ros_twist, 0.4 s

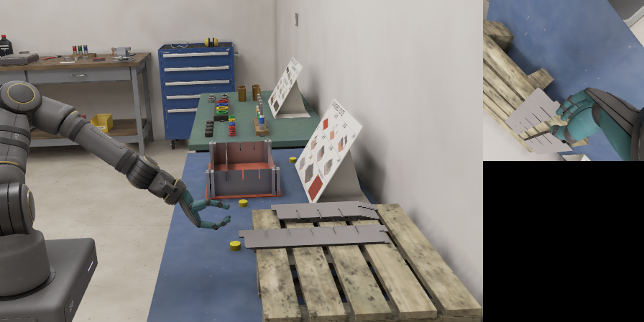R 493 178 943, 100 -2 0, 0 0 -100, 18, tips 12 24 104, 20 55 105, 6 54 105. Base. Camera 505 -924 1444, 3 95 -32, 100 -4 -3

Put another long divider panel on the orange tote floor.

twist: {linear: {x: 0.024, y: 0.002, z: -0.113}, angular: {x: 0.00, y: 0.00, z: 0.00}}
gripper: {position: 0.017}
thumb: {thumb_x: 0.000, thumb_y: 0.000, thumb_z: 0.000}
index: {index_x: 0.000, index_y: 0.000, index_z: 0.000}
middle: {middle_x: 0.000, middle_y: 0.000, middle_z: 0.000}
cmd_vel: {linear: {x: 0.000, y: 0.000}, angular: {z: 0.000}}
